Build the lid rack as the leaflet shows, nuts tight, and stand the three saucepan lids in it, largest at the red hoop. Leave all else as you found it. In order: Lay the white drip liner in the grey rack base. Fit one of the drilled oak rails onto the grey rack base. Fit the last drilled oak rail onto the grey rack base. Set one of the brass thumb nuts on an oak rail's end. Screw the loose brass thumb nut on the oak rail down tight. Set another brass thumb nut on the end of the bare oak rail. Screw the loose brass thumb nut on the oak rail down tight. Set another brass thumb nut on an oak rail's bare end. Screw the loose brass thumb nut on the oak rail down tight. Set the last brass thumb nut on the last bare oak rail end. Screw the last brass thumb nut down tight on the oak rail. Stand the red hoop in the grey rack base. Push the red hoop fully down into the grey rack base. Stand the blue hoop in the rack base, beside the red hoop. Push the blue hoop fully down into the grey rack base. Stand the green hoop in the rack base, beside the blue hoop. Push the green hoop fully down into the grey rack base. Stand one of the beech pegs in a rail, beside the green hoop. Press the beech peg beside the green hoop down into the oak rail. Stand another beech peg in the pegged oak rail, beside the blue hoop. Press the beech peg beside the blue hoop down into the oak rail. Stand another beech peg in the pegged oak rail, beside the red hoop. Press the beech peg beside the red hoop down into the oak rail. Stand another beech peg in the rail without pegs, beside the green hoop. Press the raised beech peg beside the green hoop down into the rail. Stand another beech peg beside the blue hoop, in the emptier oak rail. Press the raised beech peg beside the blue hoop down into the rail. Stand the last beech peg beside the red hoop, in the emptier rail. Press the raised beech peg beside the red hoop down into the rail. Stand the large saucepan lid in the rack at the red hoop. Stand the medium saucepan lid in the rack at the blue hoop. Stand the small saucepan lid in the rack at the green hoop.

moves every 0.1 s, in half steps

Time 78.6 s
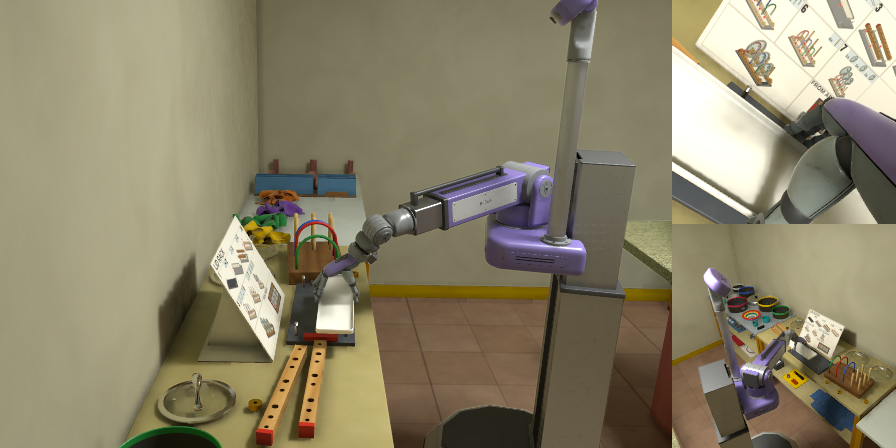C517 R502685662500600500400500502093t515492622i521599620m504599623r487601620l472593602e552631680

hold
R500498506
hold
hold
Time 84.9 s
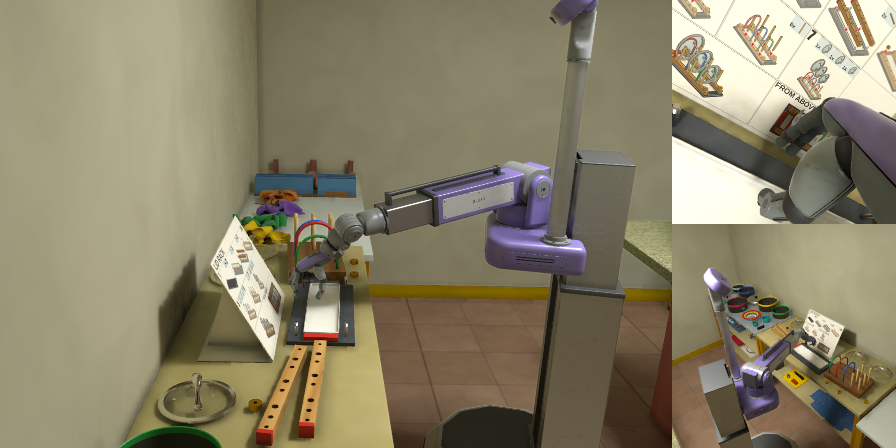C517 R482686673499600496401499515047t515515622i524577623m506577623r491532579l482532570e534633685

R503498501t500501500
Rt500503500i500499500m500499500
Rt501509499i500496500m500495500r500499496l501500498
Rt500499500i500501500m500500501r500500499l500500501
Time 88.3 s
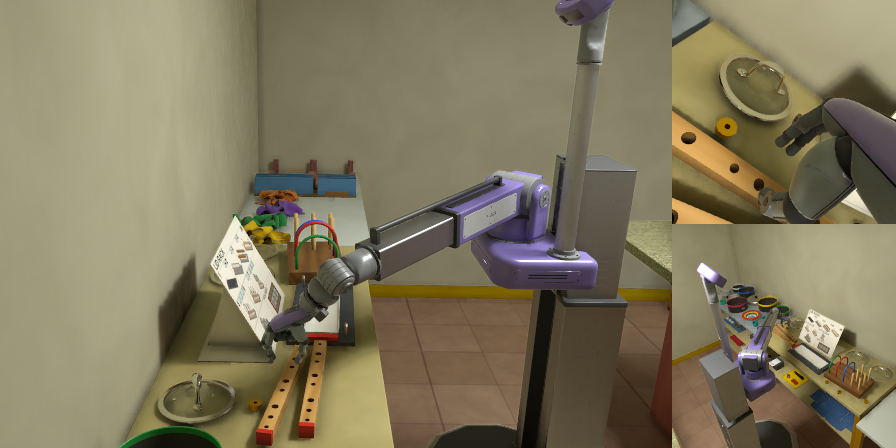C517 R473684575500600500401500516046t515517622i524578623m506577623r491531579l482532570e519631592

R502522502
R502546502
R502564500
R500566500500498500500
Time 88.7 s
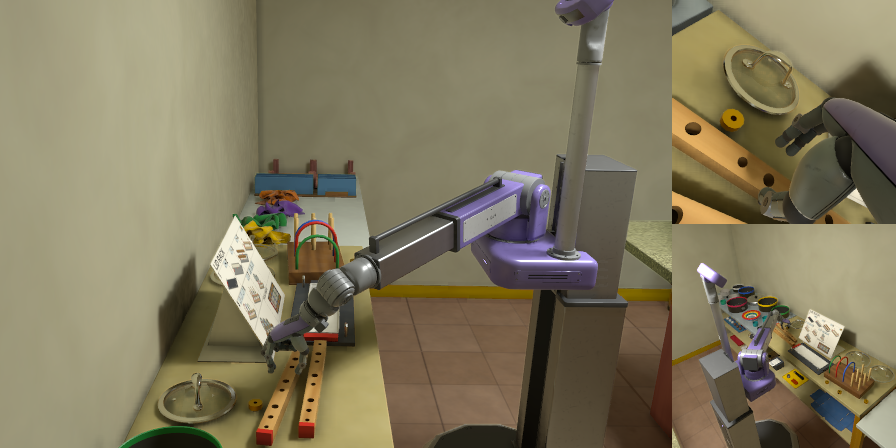C517 R473692574500600500401500516046t515517622i524578623m506577623r491531579l482532570e519638592

R500558500
R500542502
R502522502
hold
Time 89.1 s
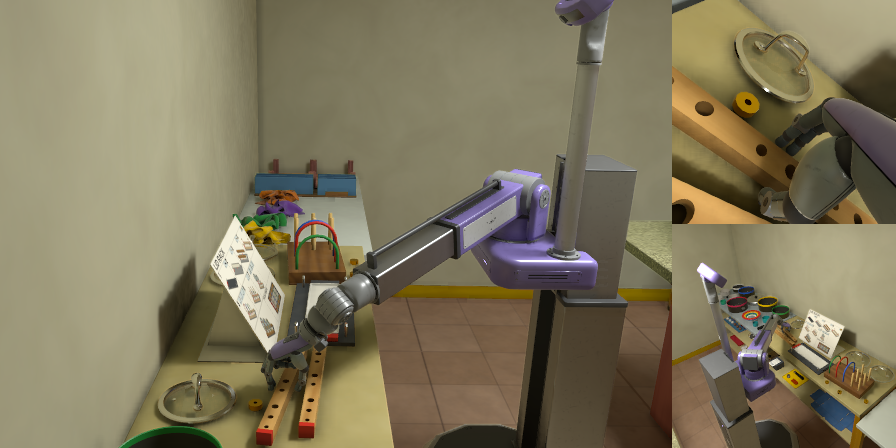C517 R473701574500600500401500515046t515517622i524578623m506577623r491531579l482532570e519646591

hold
hold
Rt500504500i500497500m500496500
Rt500508500i500493500m500492500
Rt500511500i500490500m500489500
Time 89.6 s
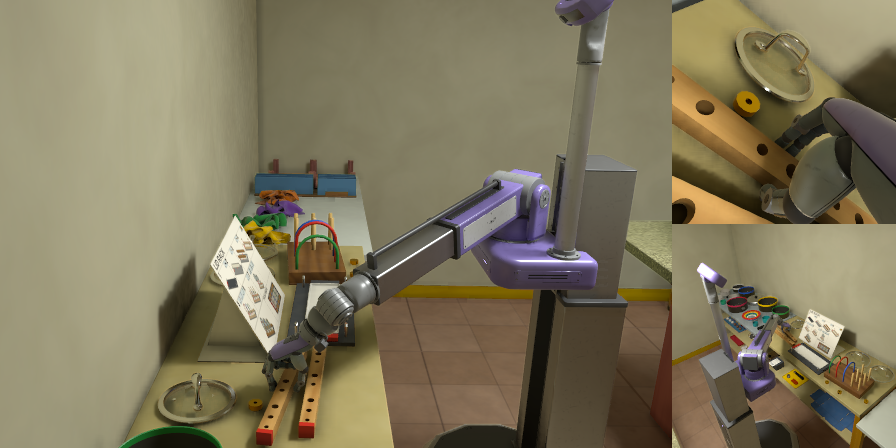C517 R473701574500600500401500515036t515522622i524573623m506572623r491531579l482532570e519646591

Rt500511500i500489500m500494500
Rt500503500i500496500
Rt500502499i500499500m500496499
Rt501510496i499496499m500492497r500499496l501500498
Rt502518494i499491498m499488496l502499496
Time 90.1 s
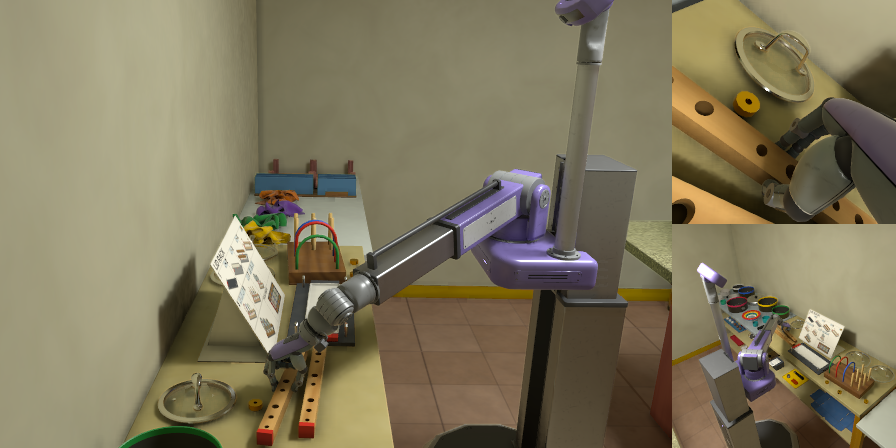C517 R473701574500600500401500515028t515525622i524568623m507568623r491531577l482532569e519646591

R502484506t502521493i499490498m499488496r500499496
R503460514t502521493i499490498m499488496r500499496l502500496
R502436536r500499496l502500496
R503422570500498500500r500499496l501499496
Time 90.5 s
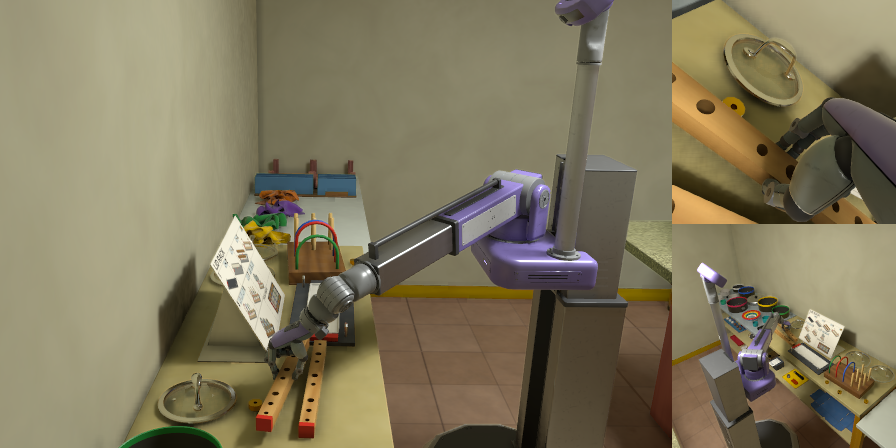C517 R473693578500600500401500515027t516526622i524568623m506567623r491530573l483531564e519641594

R505422602500496500500r500499496l501499496
R506426622500496500500r500499496l501499496
R506442630500496500500t501521493r500499496
R507458634500494500500r500499496l500500498
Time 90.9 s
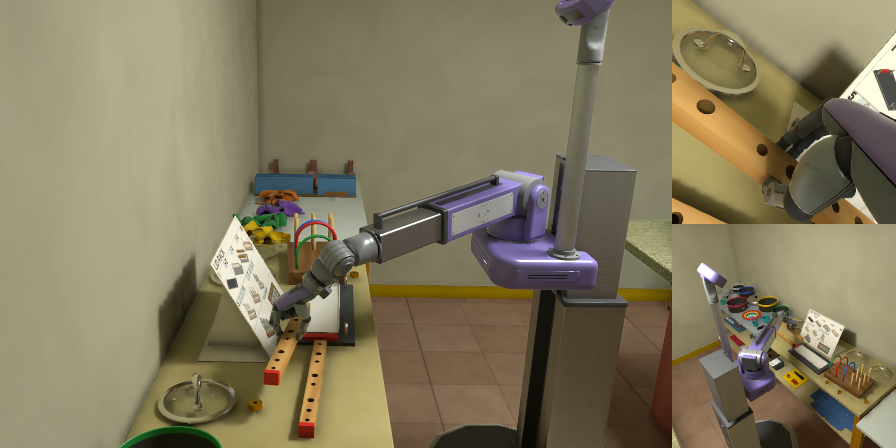C517 R474681602500600500401500512027t515526622i524568623m506567623r492529569l484530559e522629615

R505474638r500500496l500501499
R505480640502494500500
R507482642r500500496l500501499
R507480642500494500500
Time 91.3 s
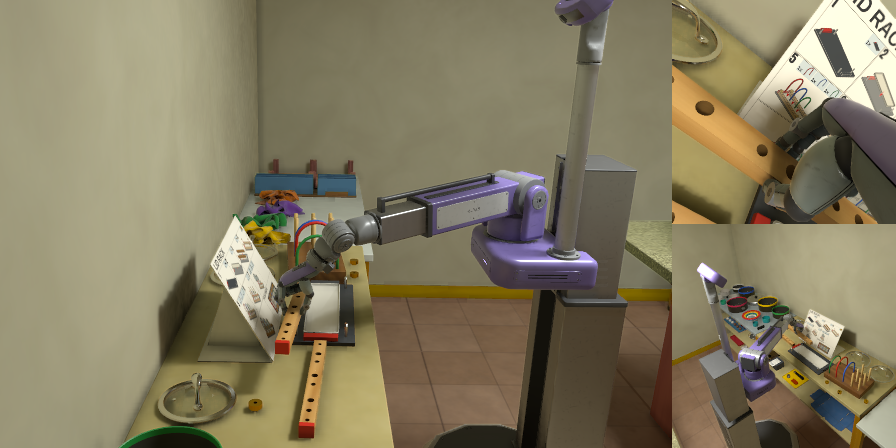C517 R475677630500600500400500508026t515526622i524568623m506567623r492528566l483531557e525625641

R507482642
R505482640500494502500
R505482640
R507482638502496500500
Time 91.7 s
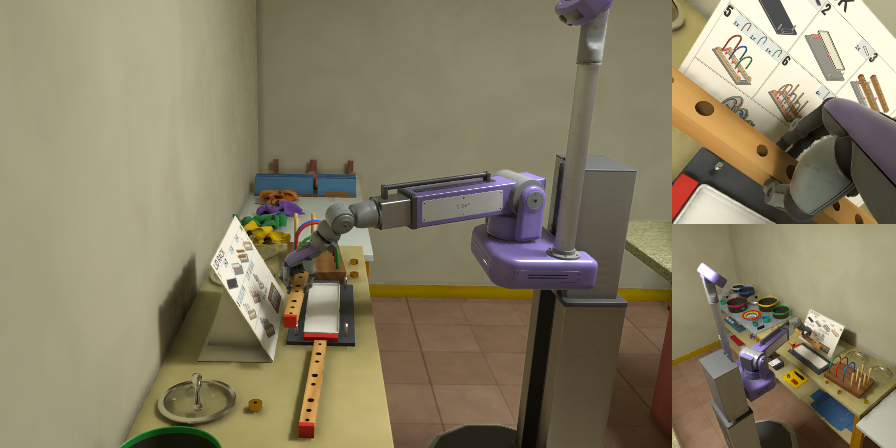C517 R476674657500600499400500504026t515526622i524568623m506568623r492528565l483531557e528623665

R506484624502496500500
R504488596502496500500
R504490562
hold
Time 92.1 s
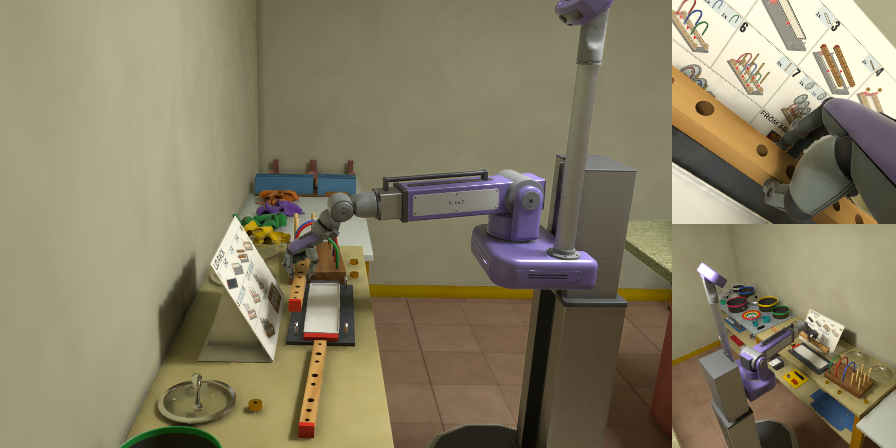C517 R477672674500600500400500502026t515526622i524568623m506568623r492528565l483531557e529621682

hold
hold
hold
R501510518
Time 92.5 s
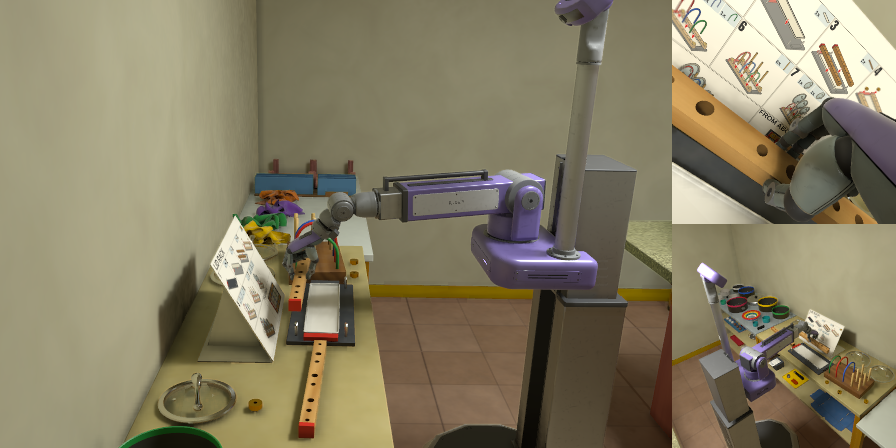C517 R477673674500600500400500502026t515526622i524568623m506568623r492528565l483531557e529621683

R500524534502498500500
R497538548504498500500
R497542548506498500500
R498542538
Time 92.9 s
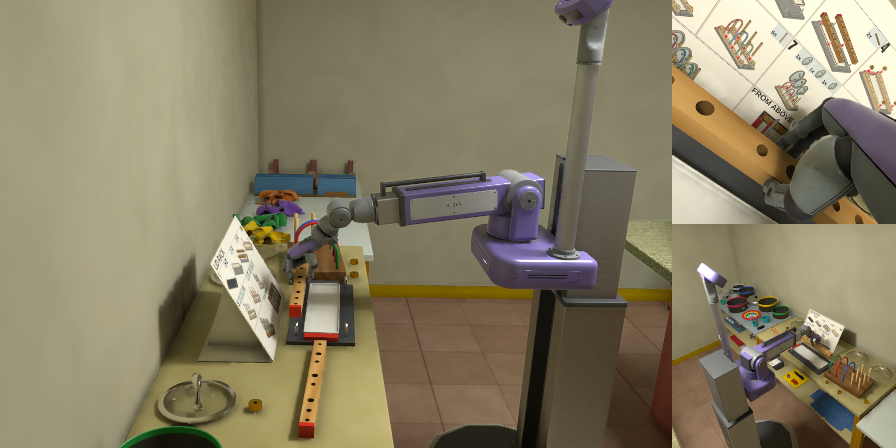C517 R476679682500600503400500501026t515526622i524568623m506568623r492528565l483531557e529627688

R501536520
R503524508
R502512504
R502506502
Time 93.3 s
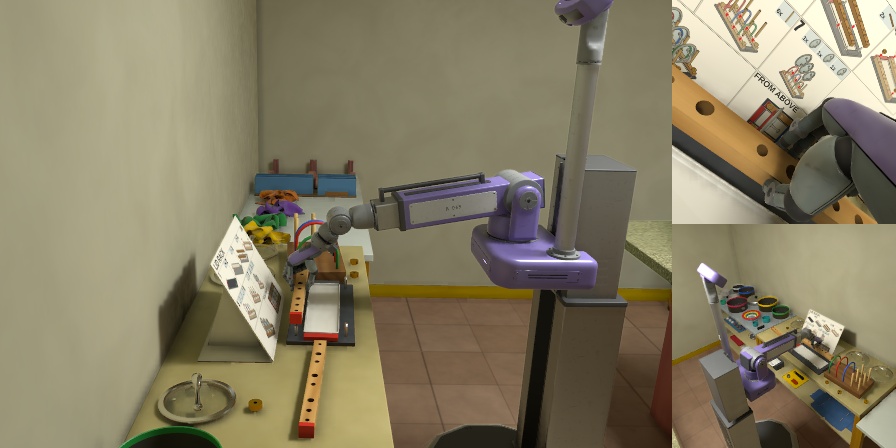C517 R476686685500600504400500501026t515526622i524568623m506568623r492528565l483531557e529631690

R502506502
R502508500
R500508502
R500506502498500500500
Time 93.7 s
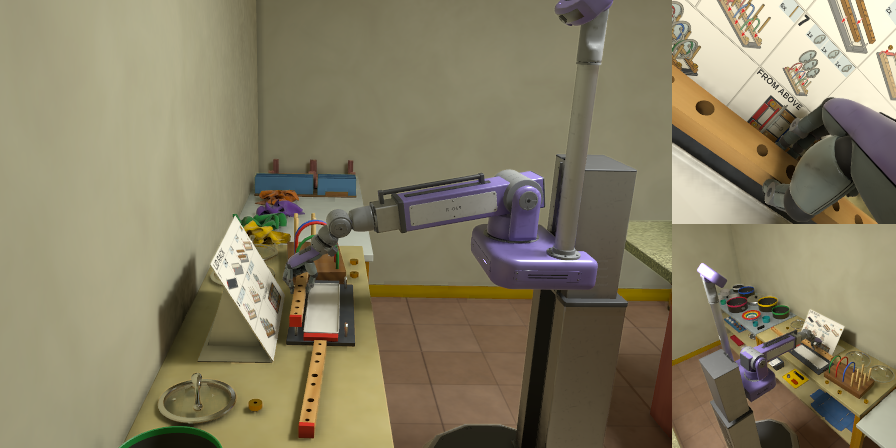C517 R476687685500600504400500501026t515526622i524568623m506568623r492528565l483531557e529633690

R502504504496500500500
R504502502
R504500502498502500500
R500500502498500500500
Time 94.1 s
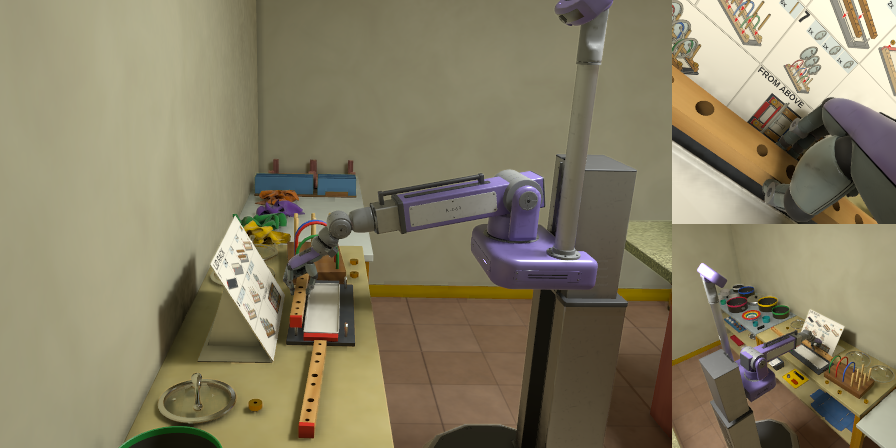C517 R476689685500600502400500502026t515526622i524568623m506568623r492528565l483531557e529634691

R498500502498498500500
R498500502
R502500502
hold
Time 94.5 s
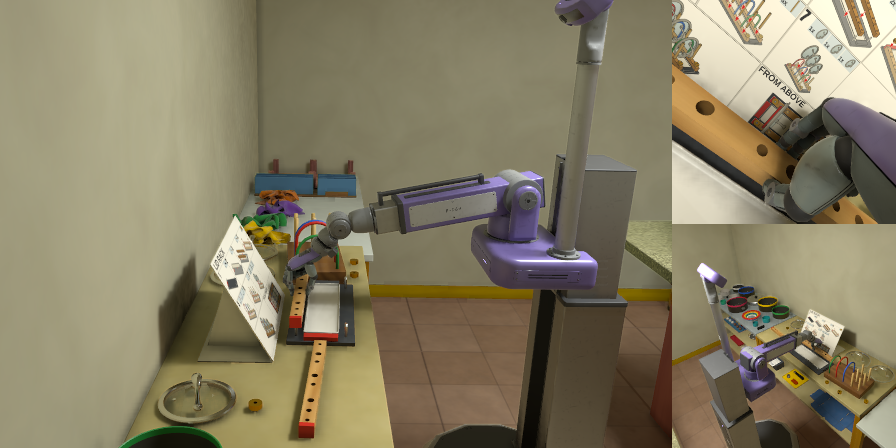C517 R476689685500600501400500501026t515526622i524568623m506567623r492528565l483531557e528635691

hold
hold
R502500502498502500500
R502504502
R502508502
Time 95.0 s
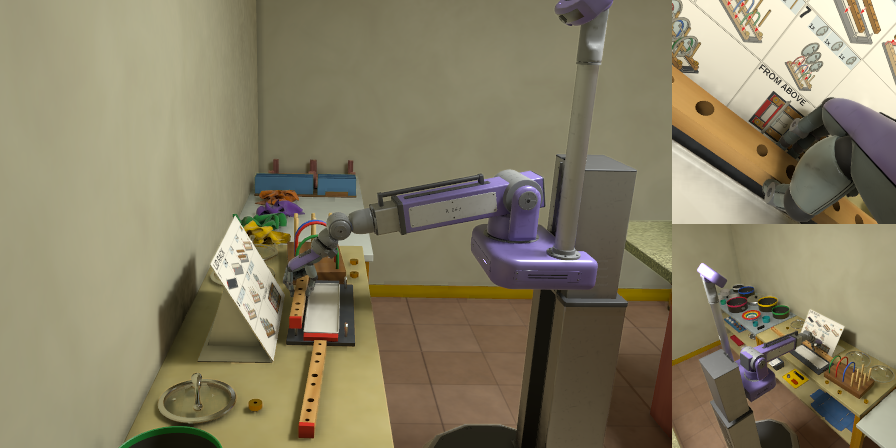C517 R476690685500600500400500501026t515526622i524568623m506567623r492528565l483531557e529635691

R500508502500498500500
R500520502
R502534502
R502538500
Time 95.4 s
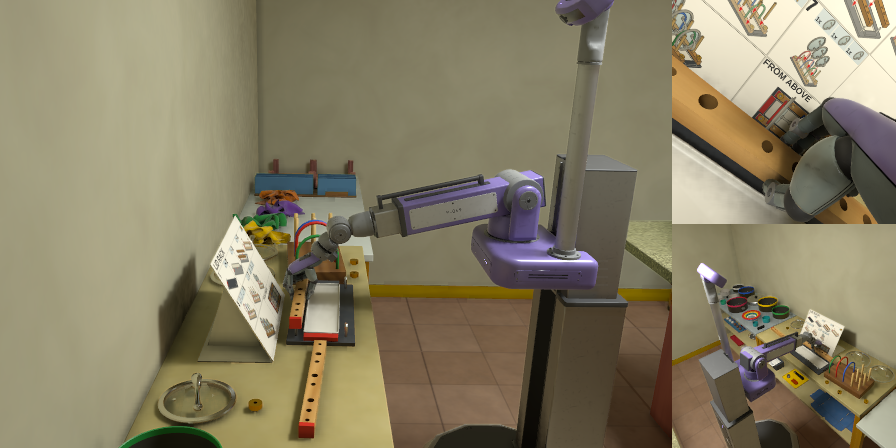C517 R476694685500600500400500501026t515526621i524568623m506567623r492528565l483531557e528638692

R502532500
R502522502
hold
Ri499491498m500493498r500500498
hold
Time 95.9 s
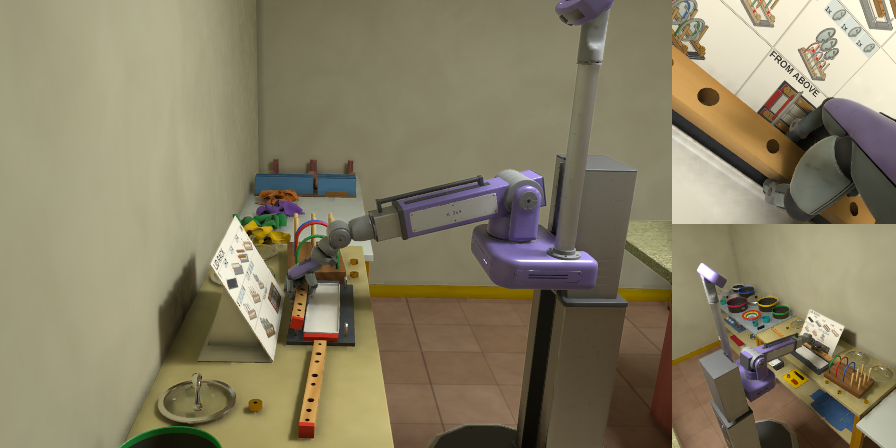C517 R476696685500600501400500500023t515527621i524566623m506564623r492529564l483531556e528640691

hold
R506500502500502500500
R510494503
hold
R508498505t503519494i498489497m500491496
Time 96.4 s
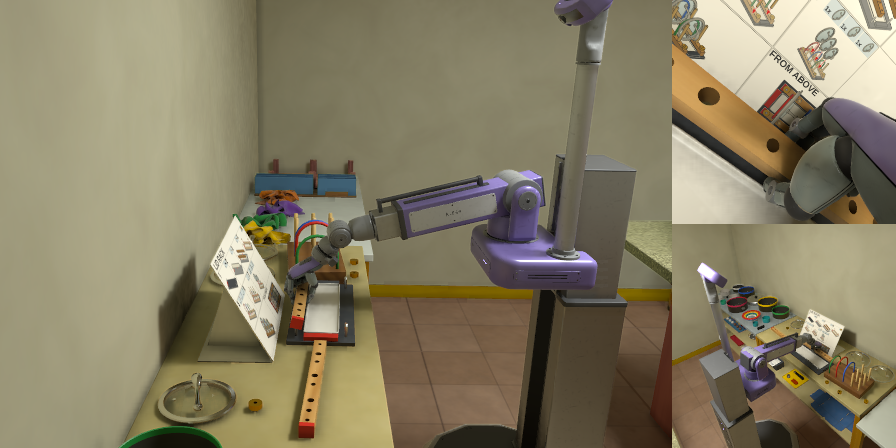C517 R477696685500600501400500501024t515528621i524568623m506566623r492529564l483531556e529640691

R504498504
R502500502500500500500
R504500500
R508500499
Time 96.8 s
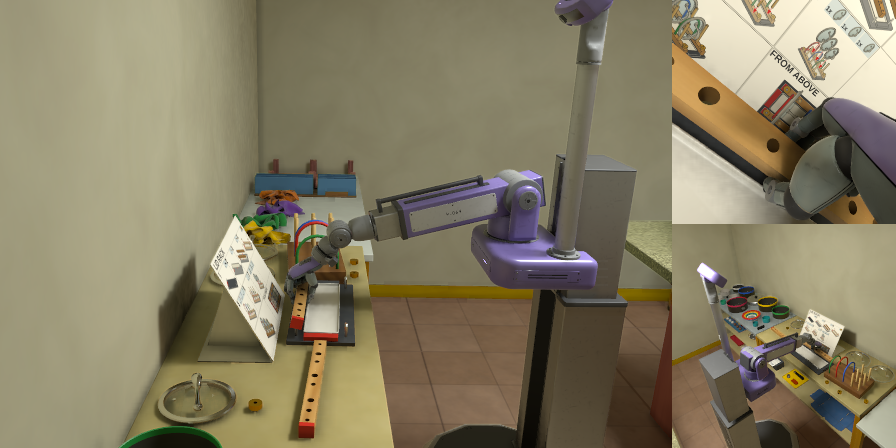C517 R477696685501600502400501501023t515528622i523567623m507565623r492529564l483531556e529640691

R510500499
R508502501
R508502505
R508504505498502500500
R504504504t502517494
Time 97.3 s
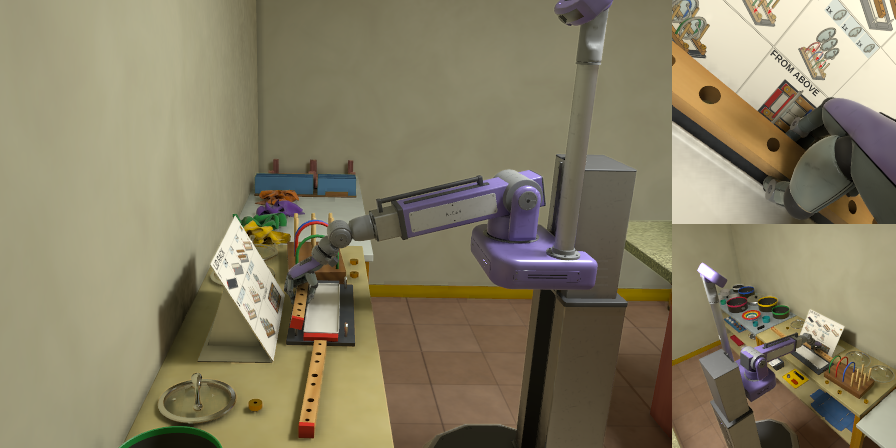C517 R477696685501600502400501500023t516529621i523568623m507566623r492529564l483531556e529640691

R502504502498500500500
R504506502
R506508502498502502500
hold
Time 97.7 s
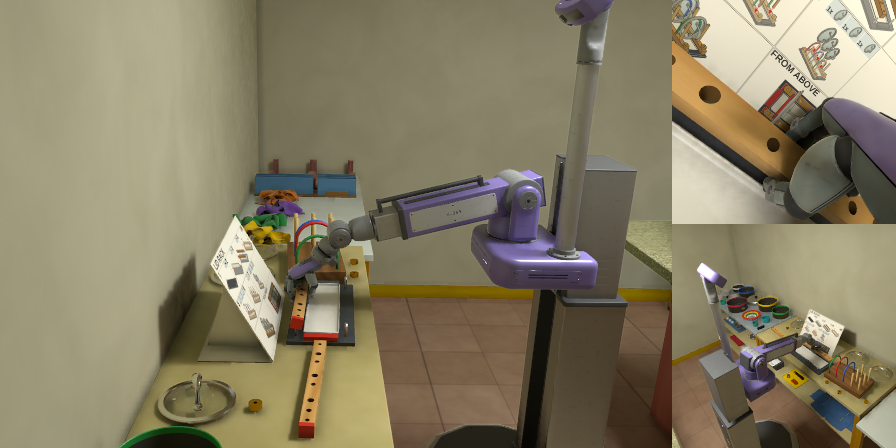C517 R477696685500600502400500500023t516528622i523568622m507566623r492529564l483531556e529640691

hold
hold
R506510502t501509497i500494499m500495498r500500499
Rt499500500i500501500m500501500r500500501l500500501
Rt500499500r500500501l500500501
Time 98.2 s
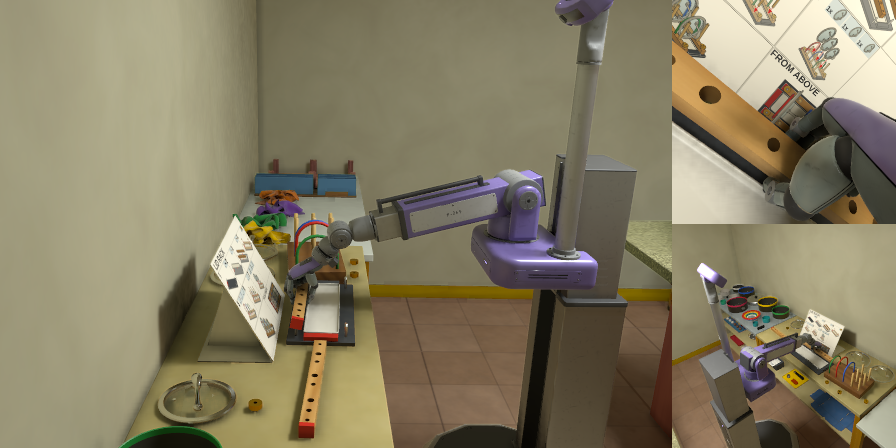C517 R477696685500600502400500501026t515527622i524569623m507567623r492529564l483531557e529640691

R506508502r500499500l501500500
Rt500499500i499500500m500500499r500499499l500500499
Ri500501500m500501500
Rt500496500i500504500m500503500r500499498
Rt500497500m500503500
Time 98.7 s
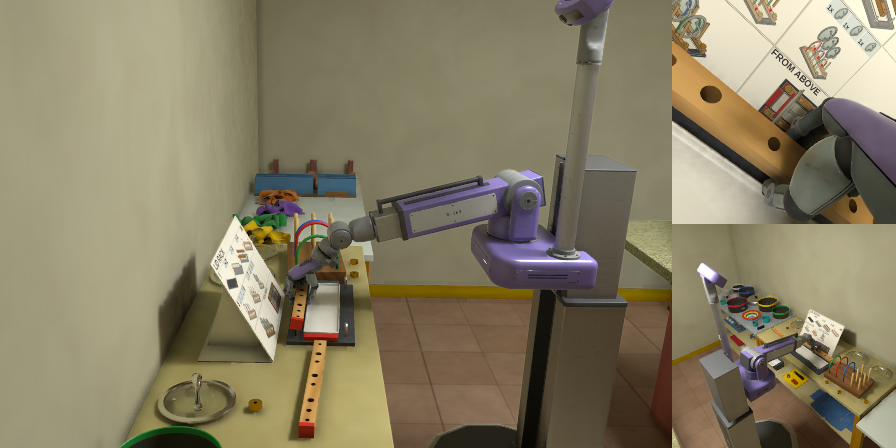C517 R477697685500600502400500501031t515524622i523572623m507570623r492530565l482531556e529641691

Ri500502500r500499497
Ri500499500
Ri500497500
Ri500497500
Rr500498497
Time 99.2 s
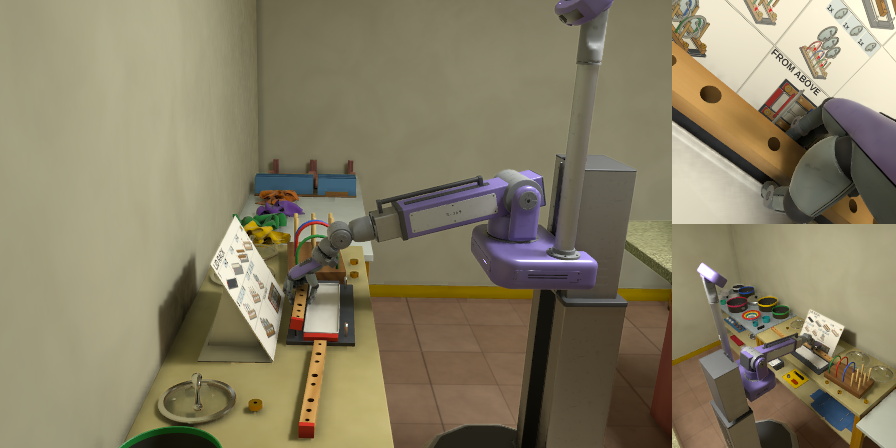C517 R477697685500600502400500500033t515523622i523570623m507571623r492530565l482531556e529641691

hold
Rr501498496
Rt500499500i500501500m500501500r501499497l501500501
Rt500496500i500505500m500505500r501498503l500500507
Rr500498505l501499508
Ri501504500r499500510l500501507
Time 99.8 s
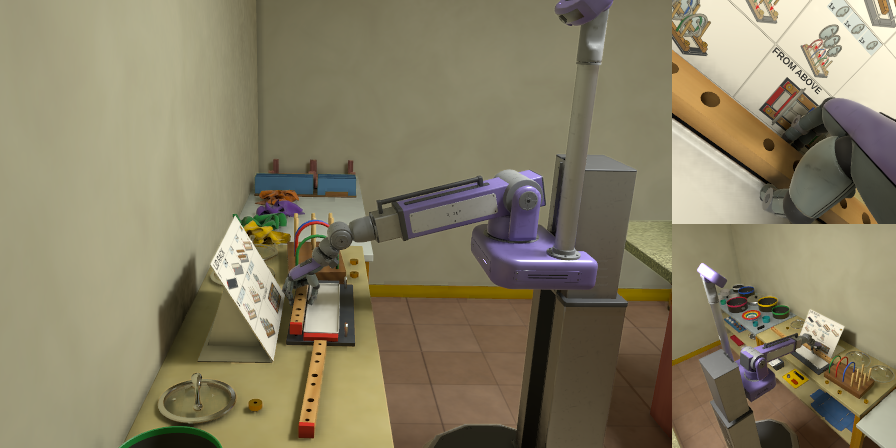C517 R477697685500600501400500501040t515520622i523575623m507576623r492527569l483530562e529641691

Rt500498500i501502500r499502508l500501504
Rl500501503
Ri500501500r500503504l500501506
R502490502498500506500l500501506
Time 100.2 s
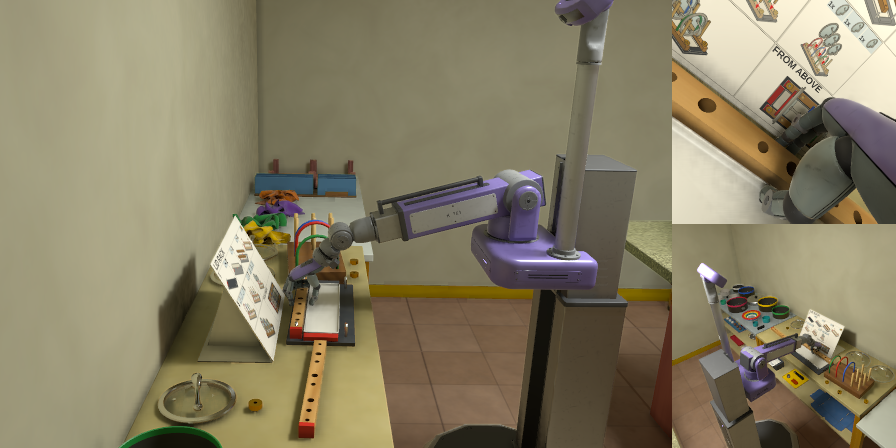C517 R477697685500600501400500501043t515519622i524576623m507576623r492531577l482532567e530641691

R504484502499500512500
R508478501499500516500
R508478501497502518500
R506478502497502518500
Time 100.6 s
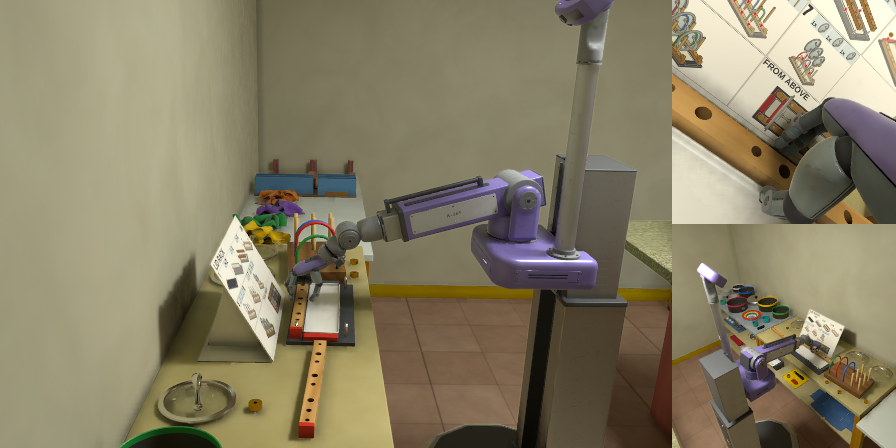C517 R478693685489599500401489502043t515518622i524576623m507576623r492532578l482532570e535641691

R506482502499500514500
R504490500501500510500
R502496500
hold
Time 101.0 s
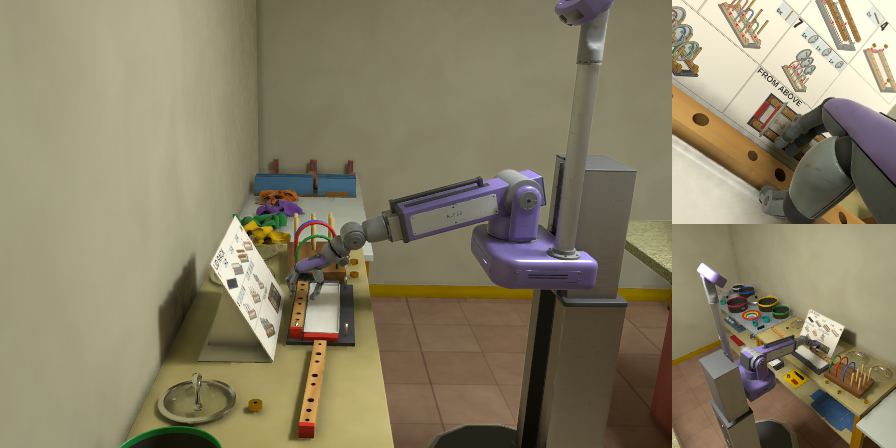C517 R478692685483599500401483502043t515518622i524576623m507576623r492532578l482532570e538641691

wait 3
R502500504
hold
hold
R500500502
hold
hold
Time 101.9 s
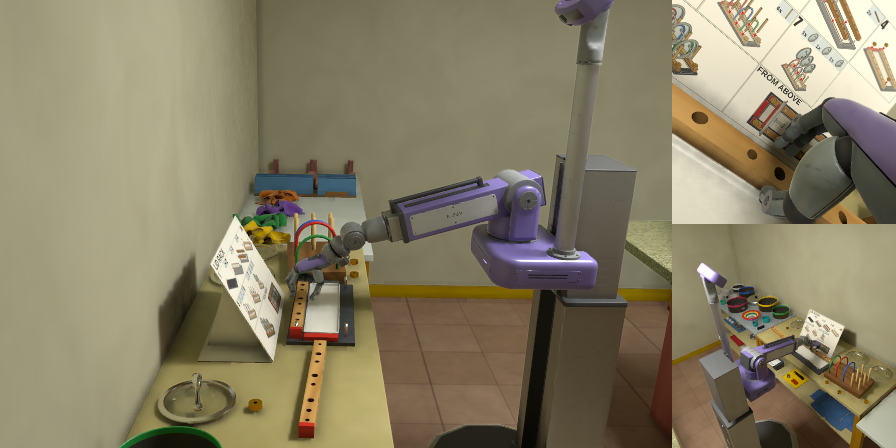C517 R478692685483599500401483502043t515518622i524577623m507577623r492532578l482532570e538641692

Rt500499500i500502500m499502500
hold
R503492490
R504480472500500498500
R508474439500500496500
R512478403498502494500
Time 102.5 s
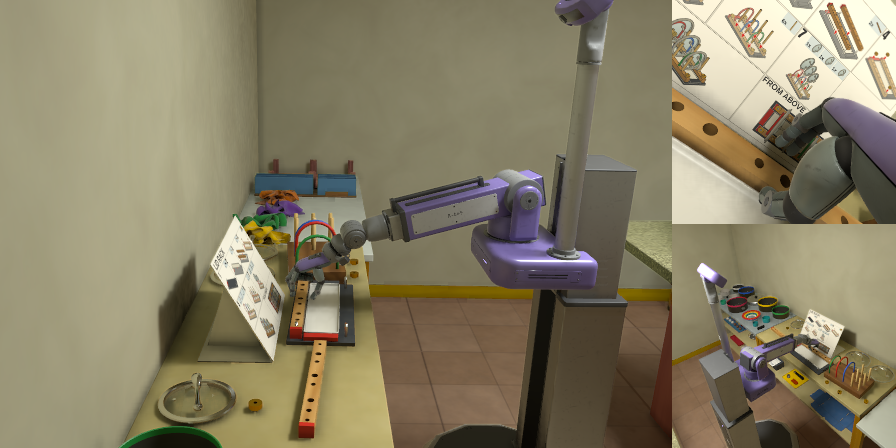C517 R479689680484599500401484502045t515518622i524578623m506578623r492532578l482532570e538638687

R516486377498502494500
R516490369500502494500
R516490369500500494500
R515490367500500494500
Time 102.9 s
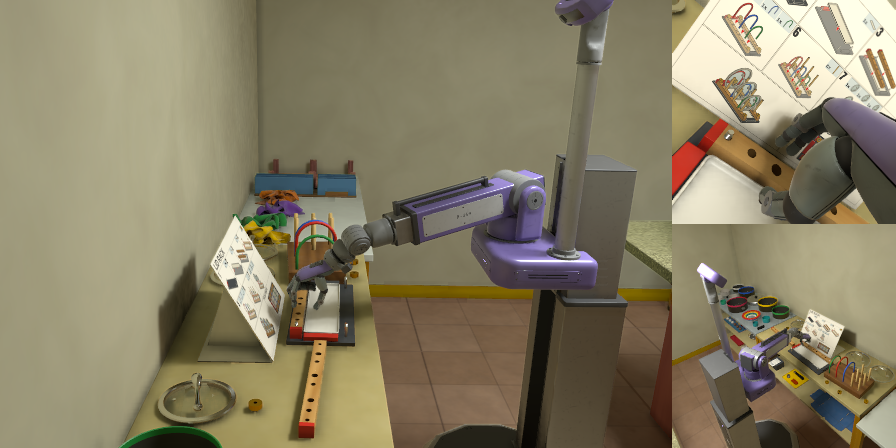C517 R482687658488599500401488504045t515518622i524578623m506578623r492532578l482532570e538636666

R517492367498500494500
R518492369498502494500
R516494371498502494500
R516494369499500492500
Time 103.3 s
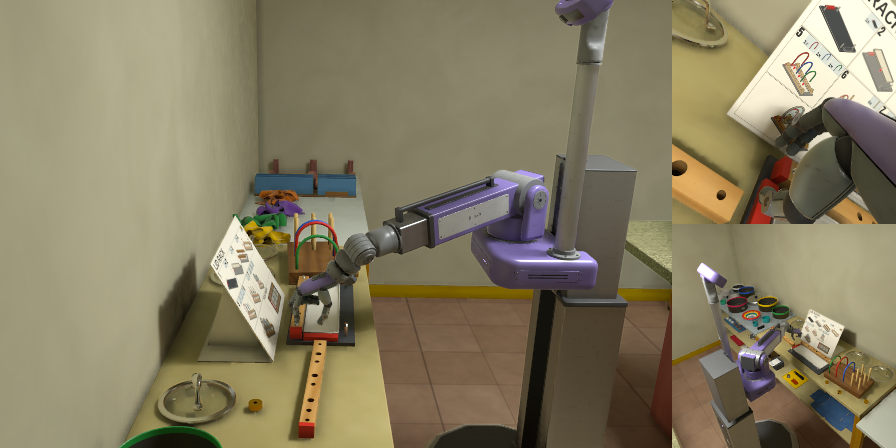C517 R485686628492600500400492505045t515518622i524578623m506578623r492532578l482532570e538634644

R516496369499500492500
R518494369498500494500
R518494369498500494500
R516494371498500494500
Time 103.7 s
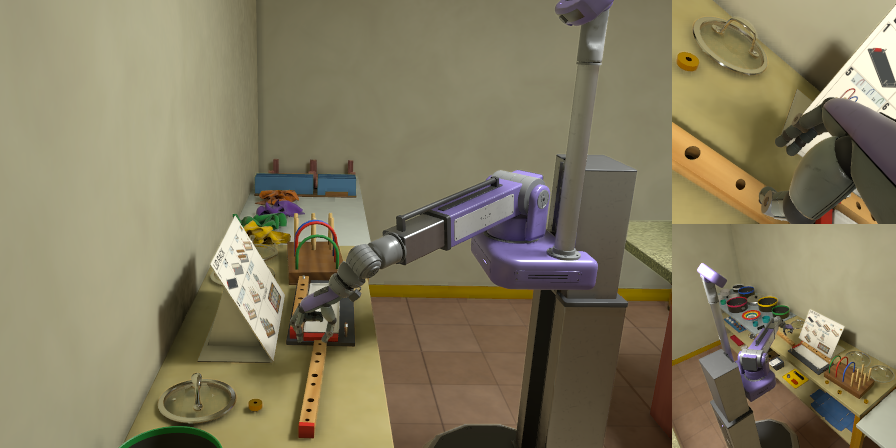C517 R488685604496600500400496505045t515518622i524578623m506578623r492532578l482532570e537633620

R513496387500502494500
R510496413
R509496447498500498500
R505496478
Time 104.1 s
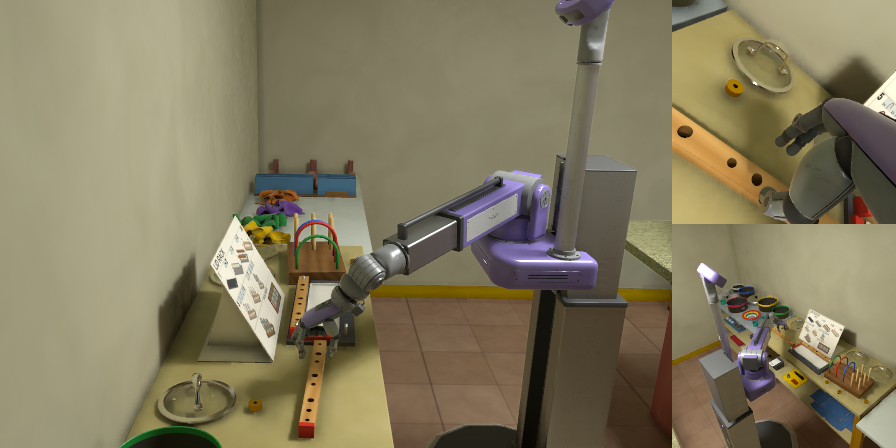C517 R491685582499600500400499506045t515518622i524578623m506578623r492532578l482532570e536632603

hold
hold
hold
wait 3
R500496504
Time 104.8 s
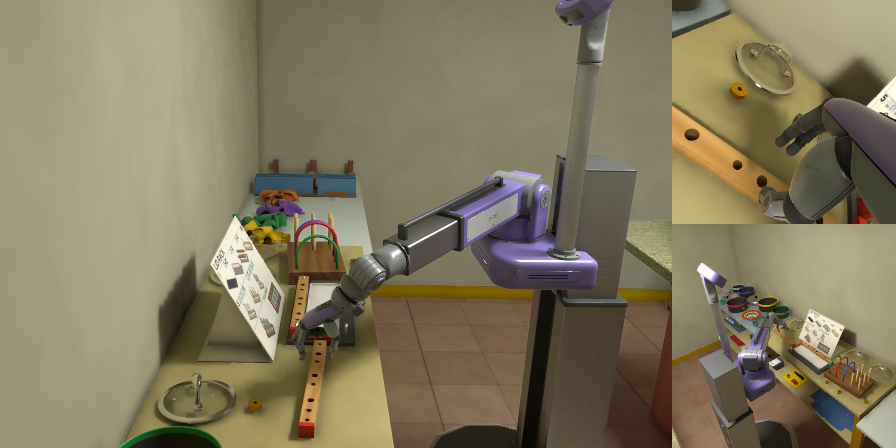C517 R491685581500600499400500506045t515518622i524578623m506578623r492532578l482532570e536632602

hold
hold
hold
R500522500
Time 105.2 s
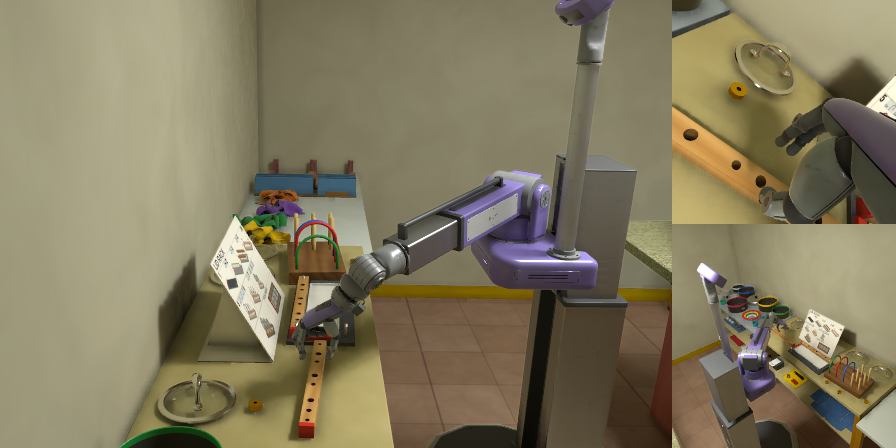C517 R491684582500600499400500506045t515518622i524578623m506578623r492532578l482532570e536631603

R498544498502500498500
R496562498
R496564498
R498556500
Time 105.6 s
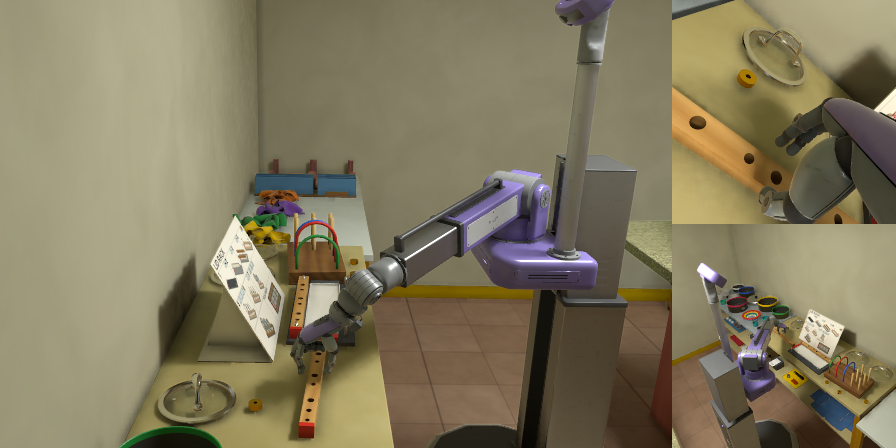C517 R490695581501600500400501506045t515518622i524578623m506578623r492532578l482532570e535640601

R502542502
R502520502
R502506502
hold
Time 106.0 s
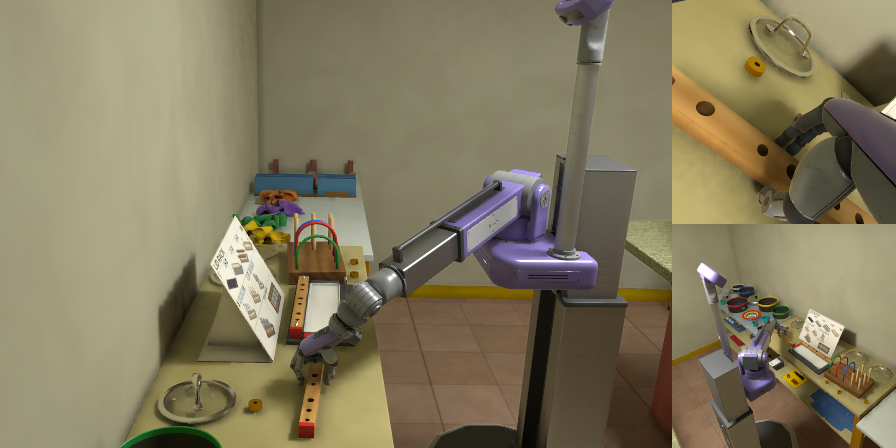C517 R490701581501600500400501506045t515518622i524578623m506578623r492532578l482532570e535646601

hold
Rt500503500i500497500m500496500
Rt500507500i500493500m500493500
Rt500510500i500490500m500490500
Rt500511500i500489500m500489500
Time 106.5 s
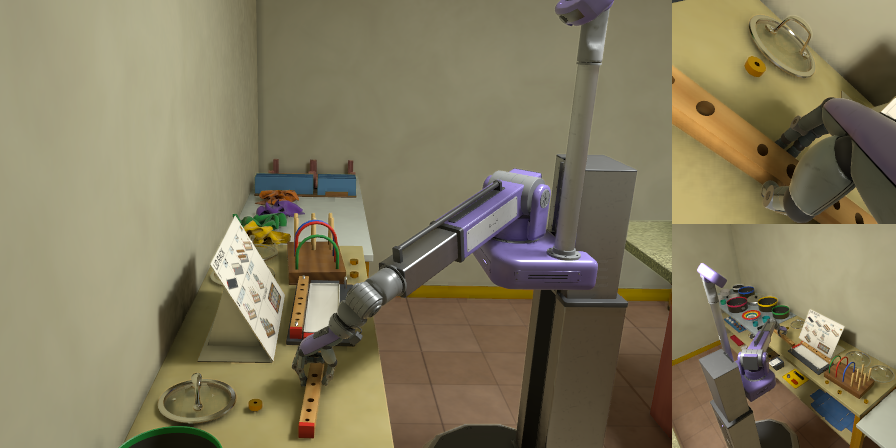C517 R490701581501600500400501506030t515525622i524570623m506570623r492532578l482532570e535646601

Rt500502499i500499500m500498499
Rt501507497i499498499m500496498r500499497l500500498
Rt502516494i499494498m500493496r500499496l501499496
Rt502519494i499492498m500491497r500499496
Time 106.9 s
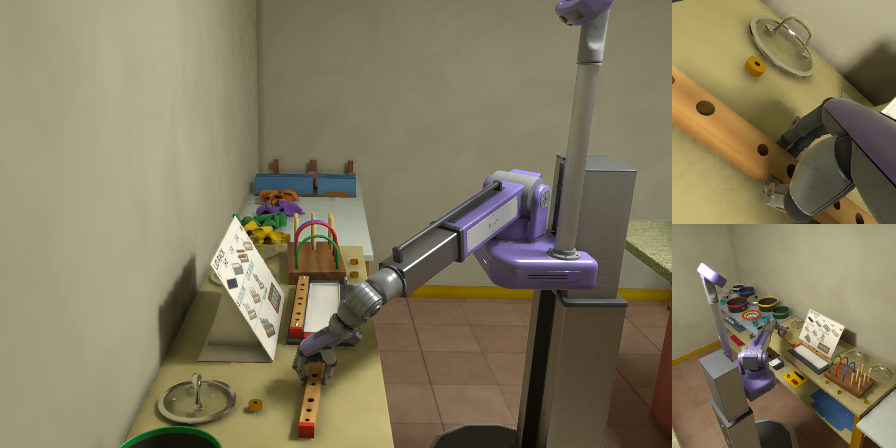C517 R490701581501600500400501506027t515527621i524569622m506569622r492531576l483531567e535646601

R500484504i499491499m500490497r500499496l502499496
R501464508r500499496l501500496
R500446530i499490498m499489496r500499496l501500496
R498438560500498500500r500499496l501499496
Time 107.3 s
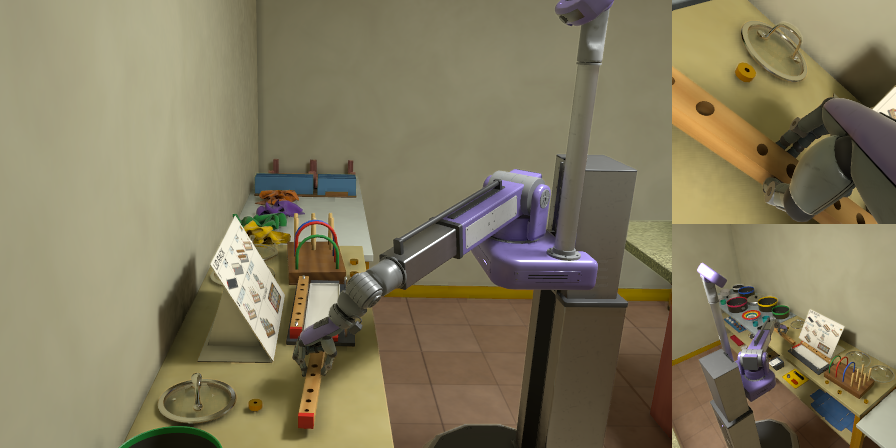C517 R490695584501600500400501506027t515527621i524569623m506569622r492530571l483531562e535641603

R496440592t501518494r500499496l501500496
R495450611500496500500
R494460621i499491498m500490497r500499496l500500498
R494466623
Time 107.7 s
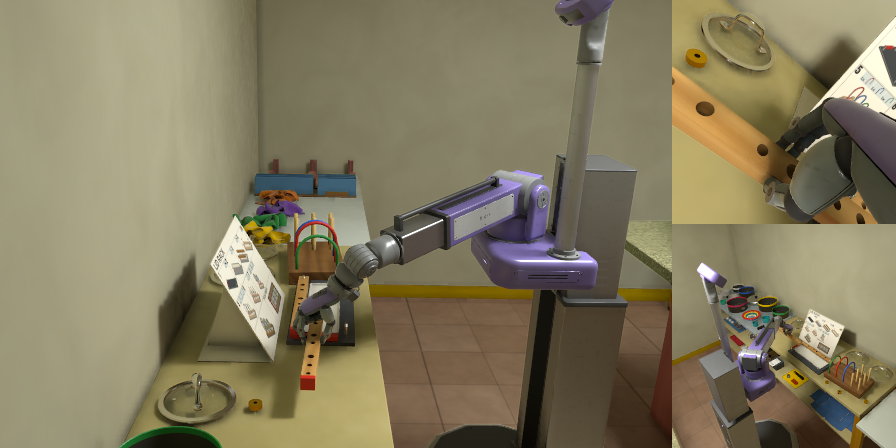C517 R489685606501600500400501504027t515527621i524569623m506569623r492529568l484531558e536632622

R494470621502498500500r500500496l500500498
R496472619502496502500
R495474605
R497480582500498500500r500500497
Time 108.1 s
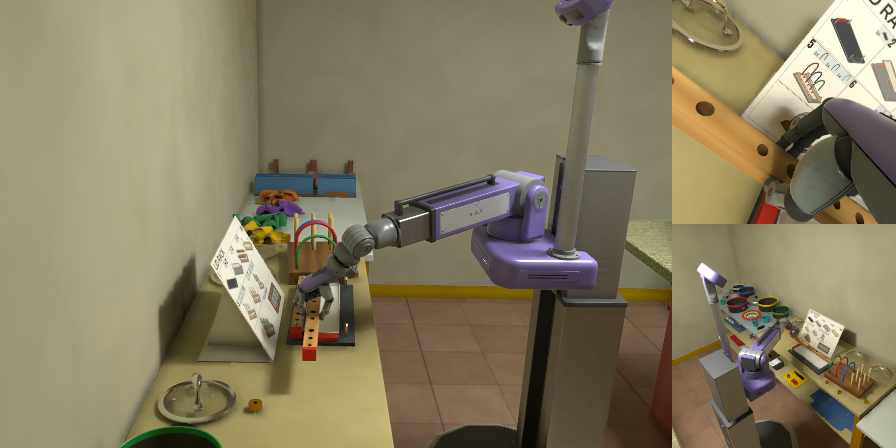C517 R488681626500600500400500502027t515527621i524569623m506569623r492529565l483531556e537628643

R497486550
R500492524
hold
hold
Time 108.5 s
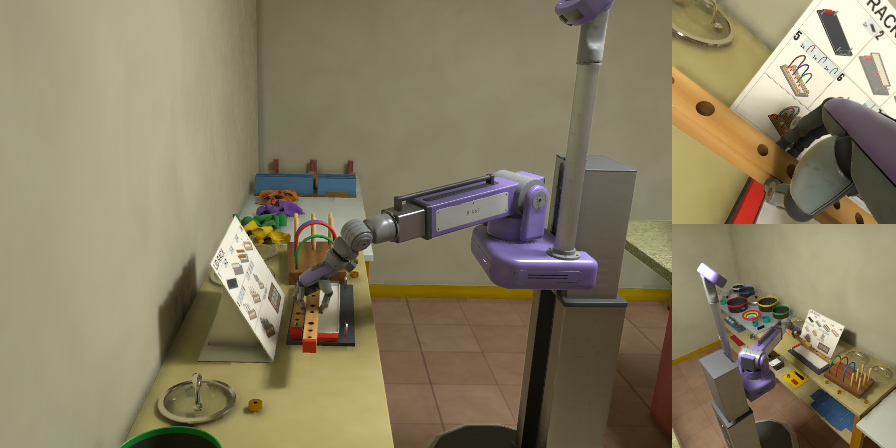C517 R487680632501600500400501501027t515527621i524569623m506569623r492528564l483531556e537627649

R502498500
hold
hold
hold
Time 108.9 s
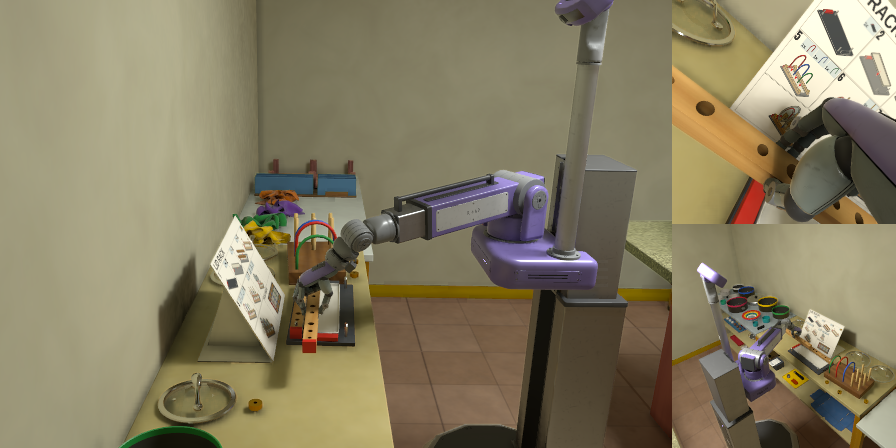C517 R487680632501600500400501501027t515527621i524569623m506569623r492528564l483531556e537627648

hold
hold
R502498502 B498497500
B493488500
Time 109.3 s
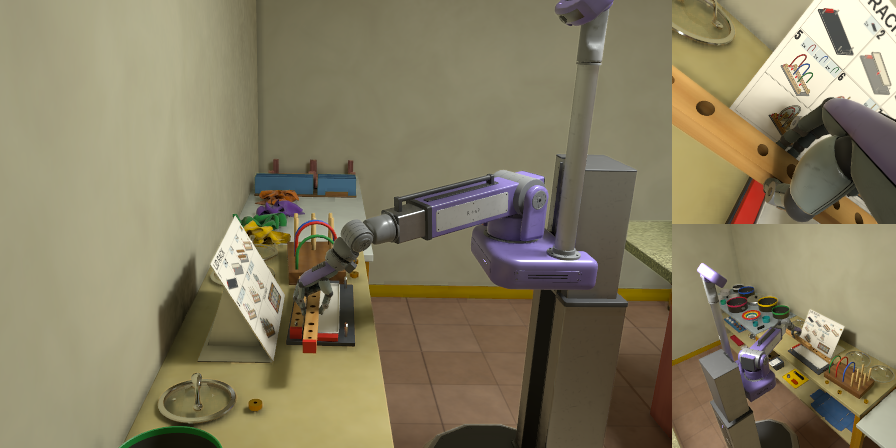C517 R488680633501600500400501501027t515527621i524569623m506569623r492528564l483531556e537627649

B487476500
B480464501
B474454501
B471448501
